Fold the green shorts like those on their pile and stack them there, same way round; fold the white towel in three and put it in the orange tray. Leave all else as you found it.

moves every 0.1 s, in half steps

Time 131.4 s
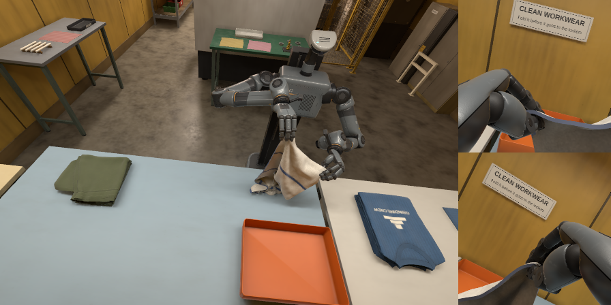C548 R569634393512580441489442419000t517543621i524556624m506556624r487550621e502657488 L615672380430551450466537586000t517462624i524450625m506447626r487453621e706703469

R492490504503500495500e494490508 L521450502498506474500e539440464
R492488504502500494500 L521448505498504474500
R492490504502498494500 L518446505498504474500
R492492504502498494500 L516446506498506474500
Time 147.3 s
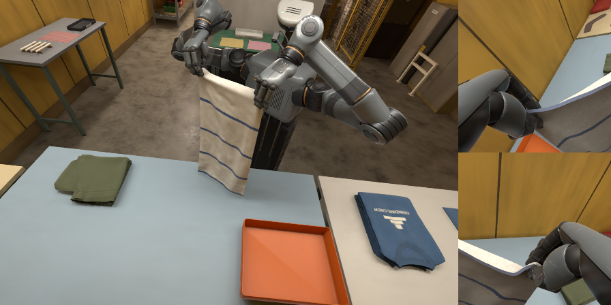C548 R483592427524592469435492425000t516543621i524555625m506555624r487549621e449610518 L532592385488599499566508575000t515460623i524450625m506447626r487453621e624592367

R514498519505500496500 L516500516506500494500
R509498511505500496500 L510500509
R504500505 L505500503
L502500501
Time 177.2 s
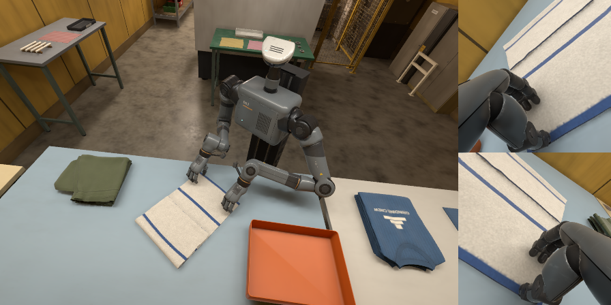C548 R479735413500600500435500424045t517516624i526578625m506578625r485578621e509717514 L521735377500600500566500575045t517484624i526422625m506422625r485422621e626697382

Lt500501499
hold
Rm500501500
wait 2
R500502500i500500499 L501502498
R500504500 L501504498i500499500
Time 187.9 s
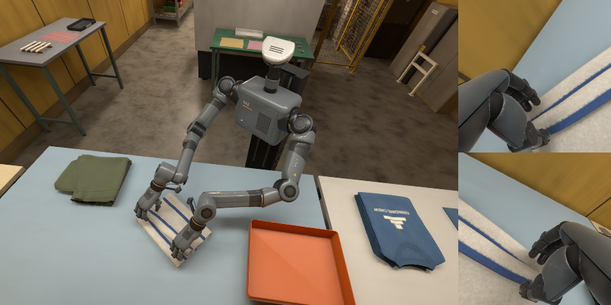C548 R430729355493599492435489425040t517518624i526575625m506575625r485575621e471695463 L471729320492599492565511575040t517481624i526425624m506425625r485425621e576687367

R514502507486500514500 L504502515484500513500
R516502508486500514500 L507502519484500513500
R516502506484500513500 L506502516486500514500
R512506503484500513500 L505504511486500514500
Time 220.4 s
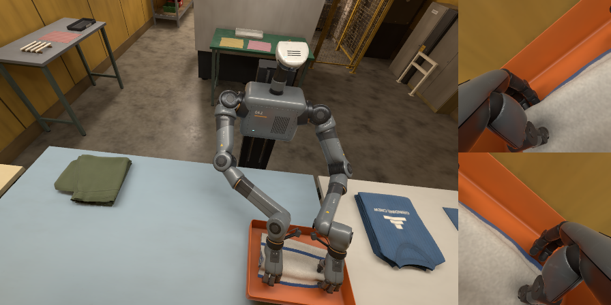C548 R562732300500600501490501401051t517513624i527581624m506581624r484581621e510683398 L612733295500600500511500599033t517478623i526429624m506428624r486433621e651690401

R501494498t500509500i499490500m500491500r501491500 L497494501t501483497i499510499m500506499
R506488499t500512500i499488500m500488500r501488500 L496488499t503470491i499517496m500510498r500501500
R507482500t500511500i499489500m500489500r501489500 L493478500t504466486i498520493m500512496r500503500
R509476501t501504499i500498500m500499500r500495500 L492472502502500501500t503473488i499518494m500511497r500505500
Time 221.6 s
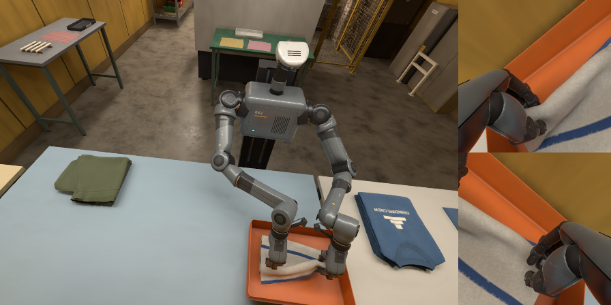C548 R565722312502599516490516402014t517533623i525562624m506565624r486566621e508682397 L611723305501599517510483598013t518468623i525438625m506438624r487443621e653687399

R504508537513500499500t499492502m500501501e482496498 L502508530513500499500t499498499
R502510533513500499500e487502501 L503512528513500499500m500502500
R503516528510500499500 L503516524510500499500t499498500i500503500
R503520521507500500500 L502518518506500499500i500502500r500501500
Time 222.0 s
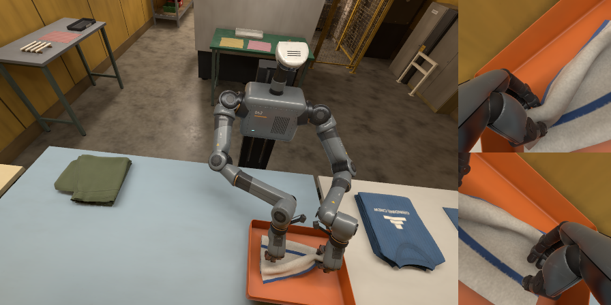C548 R565725319502597524490524403021t517528624i525565625m506566625r486566621e505683398 L612725310502597524510476597015t518471624i525439625m506439625r487444621e655688401

R501518513 L501516513504500498500t499497500
R502512508503500499500 L501514510r500502500
L501508506503502499500
hold
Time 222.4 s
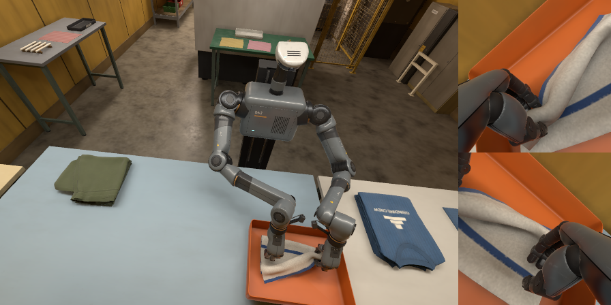C548 R566727321502597525490525404021t517528624i525565625m506566625r486566621e505684399 L612727312503597526510474596016t517472624i525439625m506439625r487445621e655688402

R500500500 Lm500501500
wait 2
Lt500490498i500505499m500503500
Lt501478493i499511496m500506498
Lt503465485i498519492m500510495r500501499
Lt505460480i498523490m500512494r500502499
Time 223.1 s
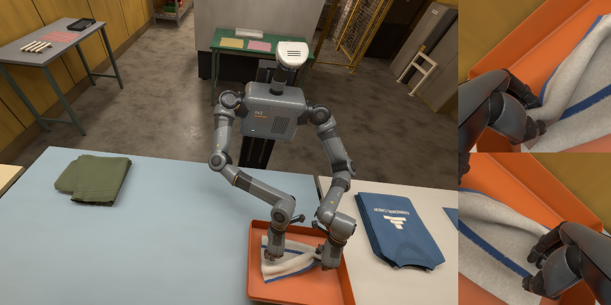C548 R566727321502597525490525404021t517528624i525565625m506566625r486566621e505684399 L612727312503597526510474596010t517467623i525441624m506441624r487445621e655688402

hold
hold
Lm500512495r500502500
Lt505462481i498523490
Lm500513495r500503500
hold
Lt505461480i498524489m500513494
Lr500503499
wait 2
L499496497499500502500
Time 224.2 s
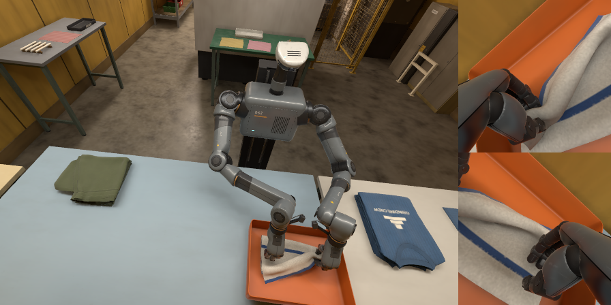C548 R566727321502597525490525404021t517528624i525565625m506566625r486566621e505684399 L612727312503597526510474596008t517466623i525441625m506442625r487447622e655688402

L499490494496500502500
L499484490492500502500m500513494
L498482484490498501500
L499482480487498501500
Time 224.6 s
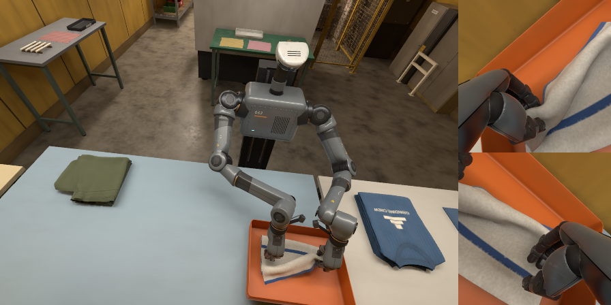C548 R566727321502597525490526404021t517528624i525565625m506566625r486566621e505684399 L612724310502598521510479597008t517466623i525441625m506442625r487447622e655688402

L498486477486500503500
L499490473486500503500i498525489
L498492470484500502500
L497494469484500502500
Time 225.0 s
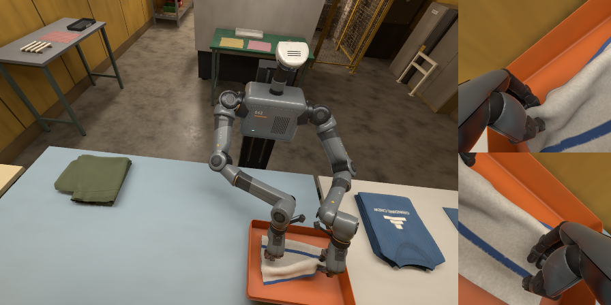C548 R566727321502597525490525404021t517528624i525565625m506566625r486566621e505684399 L612722303500599511510489599008t517465623i525441625m506441625r487446622e655688401

L498496470486500500500m500514493
L500496468484500502500
L500498468484500502500i498526488
L498500470482500502500
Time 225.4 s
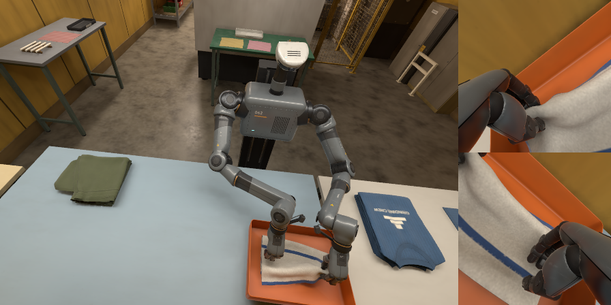C548 R566727321502597525490525404021t517528624i525565625m506566625r486566621e505684399 L611721296500600500510500600007t517465623i525440626m506441625r487446622e653688400

L497504472479500503500
L500506476480500501500m500515493
L499506480484500502500
L500504486487500501500r500504499
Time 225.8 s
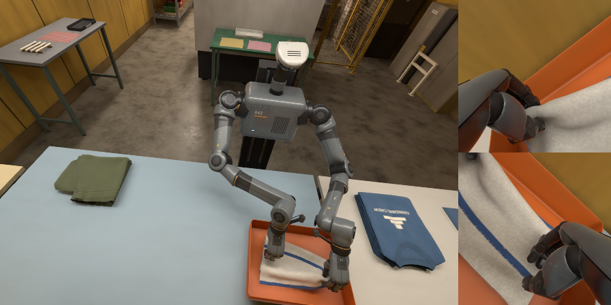C548 R566727321502597525490525404021t517528624i525565625m506566625r486566621e505684399 L611723290498599487510513599007t517464623i525440626m506441626r487446622e652690401

L499502490490500501500
L501502496
hold
hold
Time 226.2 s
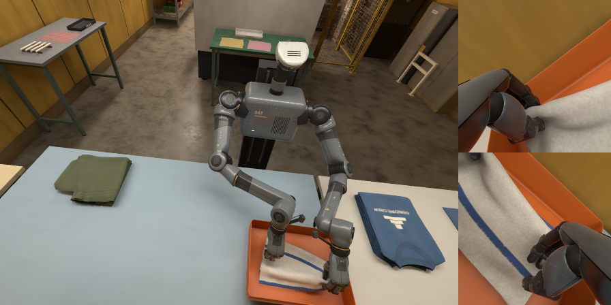C548 R566727321502597525490526404021t517528624i525565625m506566625r486566621e505684399 L611723289498599483510517598007t517464623i525440626m506440626r487446623e652691402

L501500503
L499502504
L500504507
L499506509
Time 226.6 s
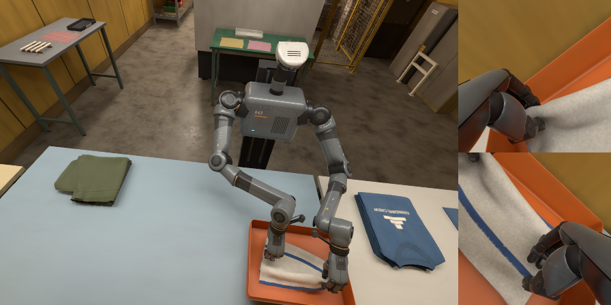C548 R566727321502597525490526404021t517528624i525565625m506566625r486566621e505684399 L611724290498598483510517598007t517464623i525440626m506440626r487446623e652691402

L499508512
L498508513
L498506513
L498508513
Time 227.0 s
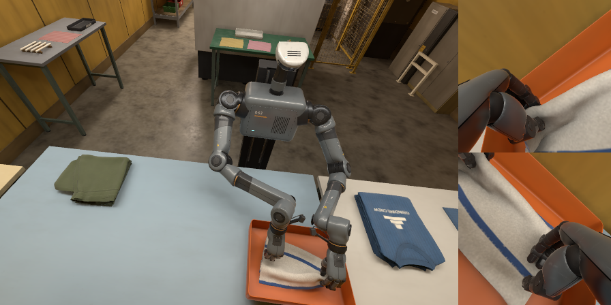C548 R566727321502597525490526404021t517528624i525565625m506566625r486566621e505684399 L611725292498598483510517598007t517464623i525440626m506440626r487446623e653693405

L498508513503502499500r501509496
L498508513
L498506513503500499500
L498508513503500499500r500506497
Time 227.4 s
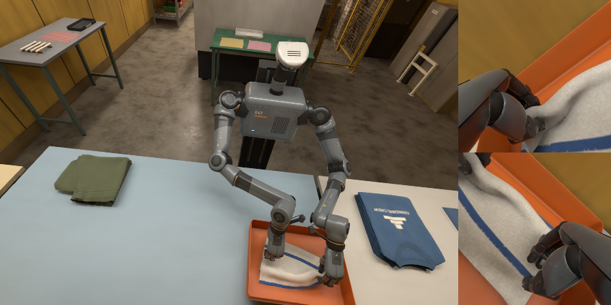C548 R566727321502597525490526404021t517528624i525565625m506566625r486566621e505684399 L610727295498599485511515598007t517464623i525440626m506441626r487449622e654694406

L498508513504500501500
L498508513506500499500
L497508512
L498508511503500499500r501506497
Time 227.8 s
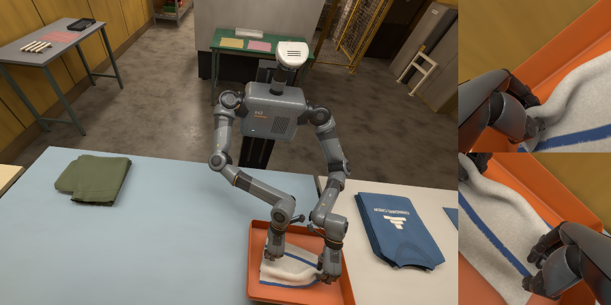C548 R566727321502597525490525404021t517528624i525565625m506566625r486566621e505684399 L610729298499599488511512599007t517465623i525440626m506441626r487449621e654694407

L499506509e506496502
L498504506503500499500
hold
L499504502502500501500
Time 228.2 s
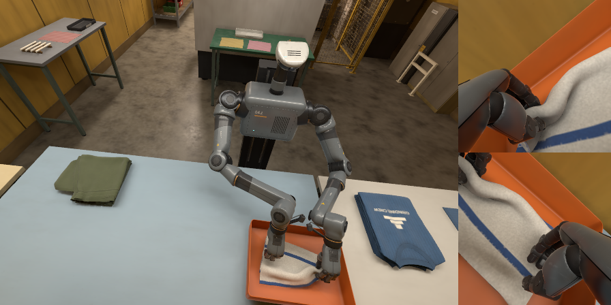C548 R566727321502597525490525404021t517528624i525565625m506566625r486566621e505684399 L610729299499599489511511599007t517465623i525440626m506441626r487449621e655694407

hold
hold
L501500498
L502498494
L501494491497500501500
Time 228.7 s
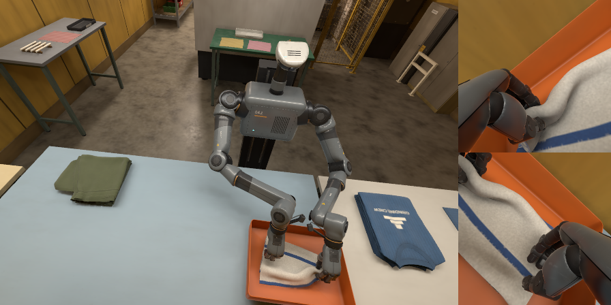C548 R566727321502597525490525404021t517528624i525565625m506566625r486566621e505684399 L610729299499599489511511599007t517465623i525440626m506441626r487449621e655693407

L501490488
L500490486496500499500
L501490481496498499500
L499492480494498501500
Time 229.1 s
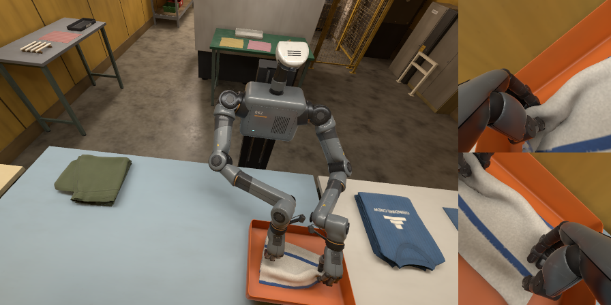C548 R566727321502597525490525404021t517528624i525565625m506566625r486566621e505684399 L610727295499599487510513599007t517465623i525440626m506441626r487449621e654693405

L497492479494500501500
L500496478
L500498478496500499500
L500500483
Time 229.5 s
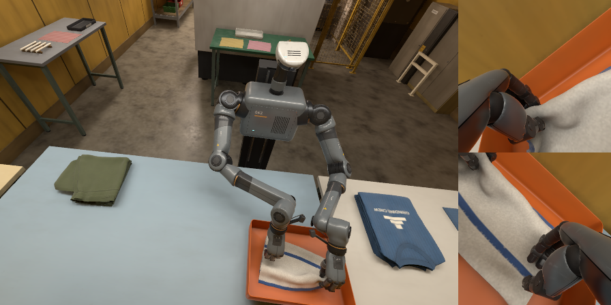C548 R566727321502597525490525404021t517528624i525565625m506566625r486566621e505684399 L610726290498599484510516598007t517464623i525440626m506441626r487449621e652692403

L499504487497500501500
L499506490
L497506493t505462481
hold
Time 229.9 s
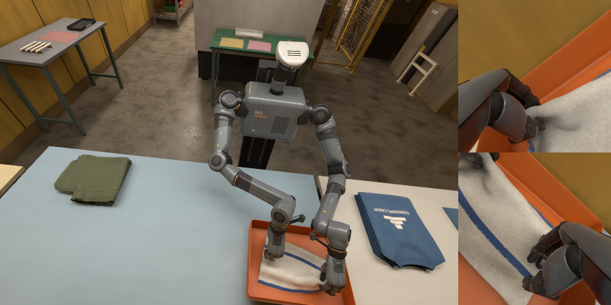C548 R566727321502597525490525404021t517528624i525565625m506566625r486566621e505684399 L610727288498599483510517598007t517464623i525440626m506441626r487449621e650691401

hold
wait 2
L502500501t505463481
Lt503476490i499515494m500506496r500496500
L501500503t500505500i501493499m500488499r498479501
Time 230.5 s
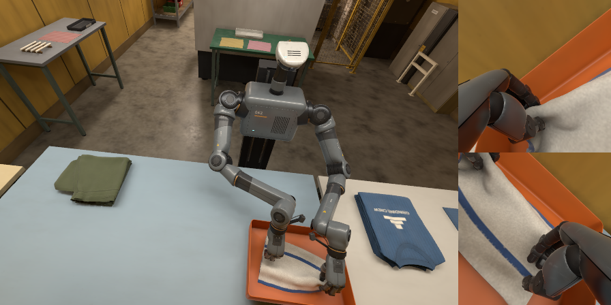C548 R566727321502597525490526404021t517528624i525565625m506566625r486566621e505684399 L610727288498599483510517598008t517464623i525439626m506440626r487447622e650691402

Lt500526501i502478499m500481499r497468500
L501498503t500529500i502477498m500478498r498474499
L501498503t500525500i502482499m500484499r499487498
L501500503t500509499i501494499m500493499r500495499
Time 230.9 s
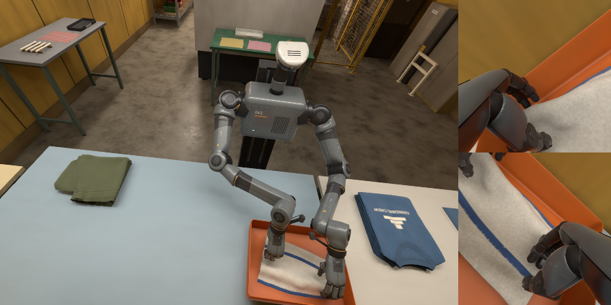C548 R566727321502597525490526404021t517528624i525565625m506566625r486566621e505684399 L610727289498599483510517598059t517491624i527415624m506416624r484416621e651692402

L501502503t500501500m500499500
L501500506i500501500r500499500
hold
L501500503
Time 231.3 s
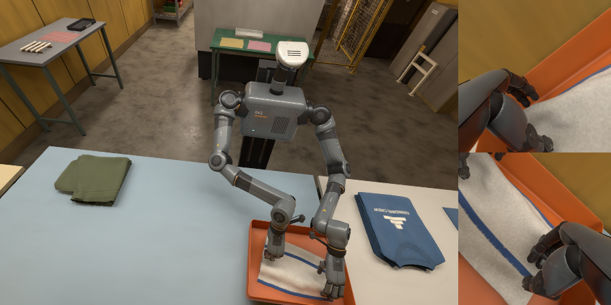C548 R566727321502597525490526404021t517528624i525565625m506566625r486566621e505684399 L610727289498599483510517598061t517492624i527415624m506415624r484415621e651692403

L501500503
L501500503
L501500503
L501500503
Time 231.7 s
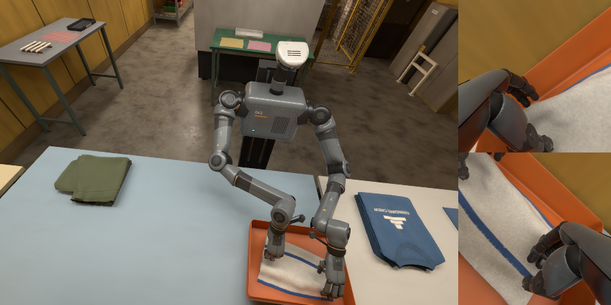C548 R566727321502597525490526404021t517528624i525565625m506566625r486566621e505684399 L610727290498599483510517598061t517492624i527415624m506415624r484415621e651692403

L501500503
hold
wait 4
L499498502
hold
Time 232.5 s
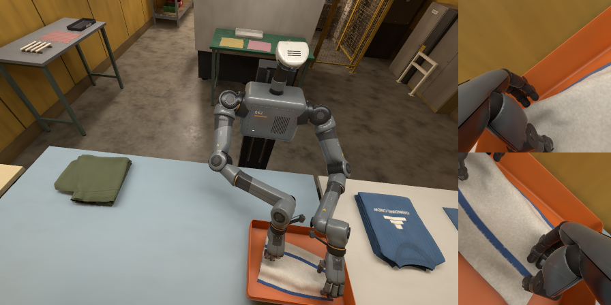C548 R566727321502597525490526404021t517528624i525565625m506566625r486566621e505684399 L610727290498599483510517598061t517492624i527415624m506415624r484415621e652692403

L500500500
hold
hold
L500494500t500497500i500504500m500503500r500503500
L500488500t500491500i499509500m500508500r501508500
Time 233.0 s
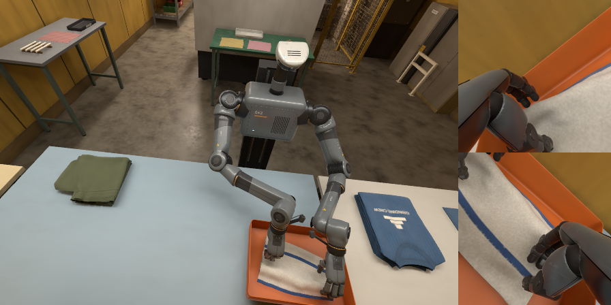C548 R566727321502597525490526404021t517528624i525565625m506566625r486566621e505684399 L610727290498599483510517598057t517491624i527417624m506417625r484416621e652692403

L499480497502500501500t500488500i499513500m500512500r501512500
R501500503 L499474497504500501500t500489500i499512500m500512500r501512500
R502500501 L501470498508500498500t500490500i499511500m500512500r501512500
R502500501 L502468501514502497500t500491500i500504500m500505500r500505500
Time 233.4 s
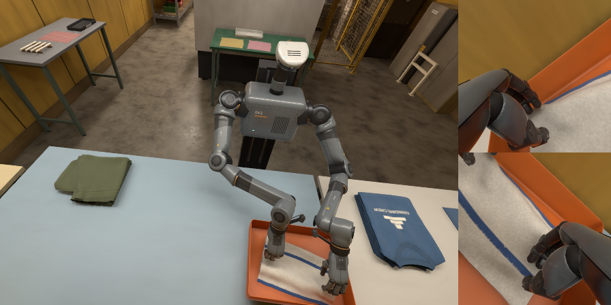C548 R566727321502597525490525404021t517528624i525565625m506566625r486566621e505684399 L610721290499599488510513599028t517477624i525432624m506432625r486432621e652690401

R504500501 L501472503518502498500t500497500i500504500m500504500r500504500
R504500501 L503478507520500499500t500496500m500502500
L503490517521500497500t500493498i500504499m500503499r500502500
R503498499 L503498524521500497500t499499500i500501500m500501500
